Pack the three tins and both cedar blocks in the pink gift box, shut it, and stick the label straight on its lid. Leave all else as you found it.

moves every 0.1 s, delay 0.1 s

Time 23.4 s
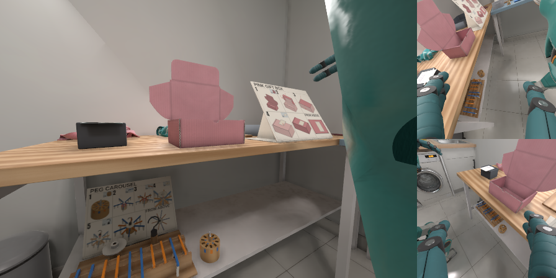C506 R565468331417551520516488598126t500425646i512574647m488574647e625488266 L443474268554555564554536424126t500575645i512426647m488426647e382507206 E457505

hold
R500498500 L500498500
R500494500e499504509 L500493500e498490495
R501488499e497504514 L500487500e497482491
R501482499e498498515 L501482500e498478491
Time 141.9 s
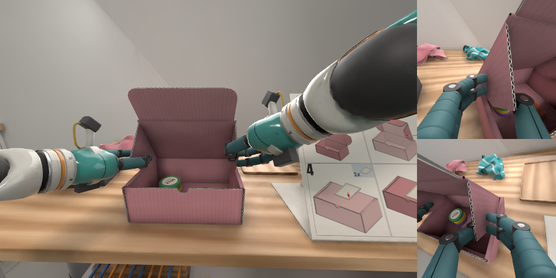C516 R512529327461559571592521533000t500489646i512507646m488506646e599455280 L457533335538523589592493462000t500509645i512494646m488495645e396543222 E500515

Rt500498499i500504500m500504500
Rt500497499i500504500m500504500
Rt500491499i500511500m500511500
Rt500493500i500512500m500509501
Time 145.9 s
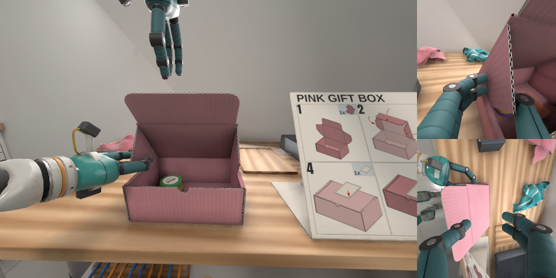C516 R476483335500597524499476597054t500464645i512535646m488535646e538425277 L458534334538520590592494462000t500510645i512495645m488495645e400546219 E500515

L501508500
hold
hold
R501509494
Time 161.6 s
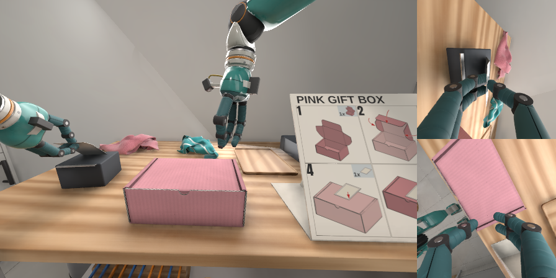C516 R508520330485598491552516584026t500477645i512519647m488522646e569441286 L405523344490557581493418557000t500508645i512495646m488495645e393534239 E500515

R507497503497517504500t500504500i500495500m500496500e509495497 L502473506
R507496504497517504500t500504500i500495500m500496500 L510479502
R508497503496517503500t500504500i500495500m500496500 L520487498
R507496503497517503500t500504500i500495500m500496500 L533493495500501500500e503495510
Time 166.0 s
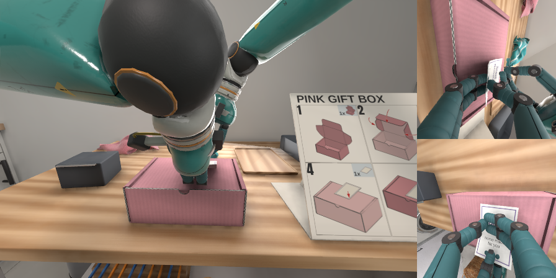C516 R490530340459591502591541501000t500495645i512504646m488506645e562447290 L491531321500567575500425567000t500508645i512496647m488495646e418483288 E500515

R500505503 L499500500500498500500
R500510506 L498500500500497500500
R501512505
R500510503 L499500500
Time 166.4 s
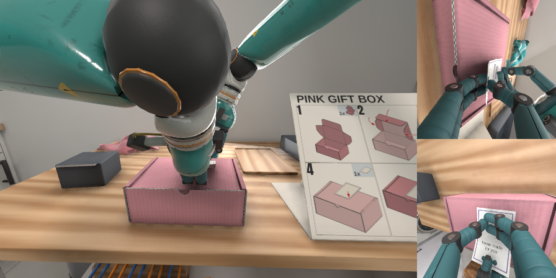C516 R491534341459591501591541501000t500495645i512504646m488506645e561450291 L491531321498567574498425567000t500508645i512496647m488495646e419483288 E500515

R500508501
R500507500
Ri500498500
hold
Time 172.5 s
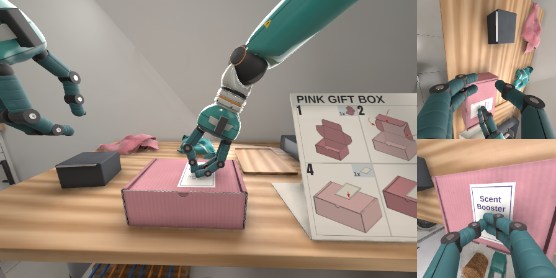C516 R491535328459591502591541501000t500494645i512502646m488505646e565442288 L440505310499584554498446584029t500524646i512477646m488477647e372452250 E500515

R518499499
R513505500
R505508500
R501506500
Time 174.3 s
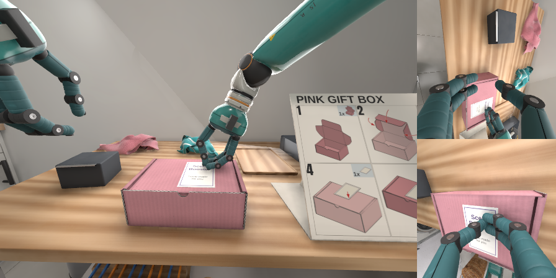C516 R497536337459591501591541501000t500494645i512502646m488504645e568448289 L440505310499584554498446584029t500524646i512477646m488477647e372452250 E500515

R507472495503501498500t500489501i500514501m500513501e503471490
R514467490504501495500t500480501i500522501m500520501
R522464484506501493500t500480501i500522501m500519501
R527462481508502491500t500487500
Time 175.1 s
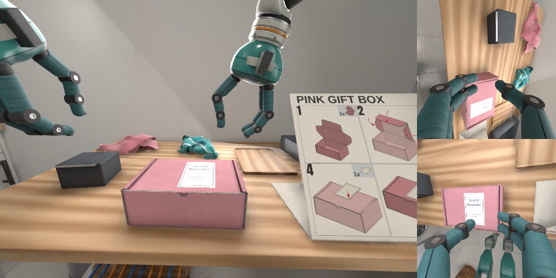C516 R513508326477595519597523503039t500471646i512528647m488528647e577416270 L440505310499584554498446584029t500524646i512477646m488477647e372452251 E500515

R506491497e507495493
R502498499500500499500e503499498
R500500500
hold
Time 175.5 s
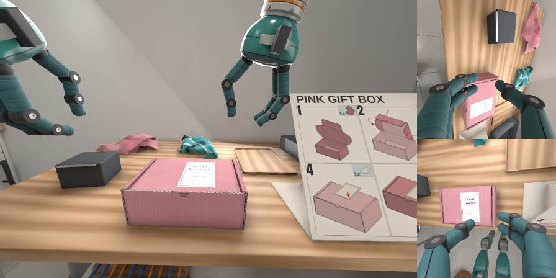C516 R516505325480595522598520503040t500471646i512528647m488528647e578415269 L440505310499584554498446584029t500524646i512477646m488477647e372452250 E500515

hold
hold
hold
hold
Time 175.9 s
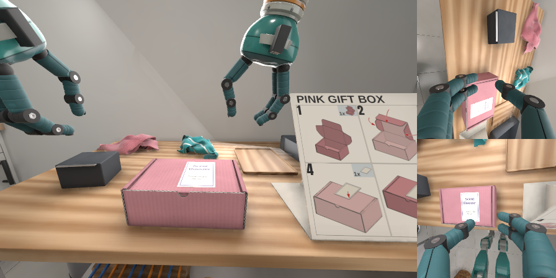C516 R516505325480596522598520503040t500471646i512528647m488528647e578415269 L440505310499584554498446584029t500524646i512477646m488477647e372452250 E500515

hold
hold
hold
hold
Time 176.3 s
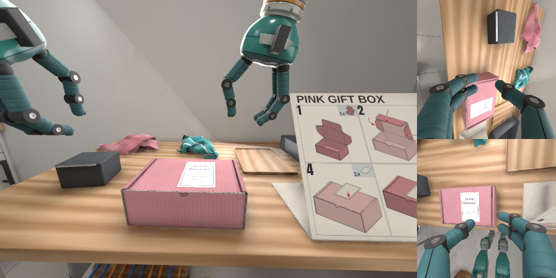C516 R516505325480596522598520503040t500471646i512528647m488528647e578415269 L440505310499584554498446584029t500524646i512477646m488477647e372452250 E500515

done
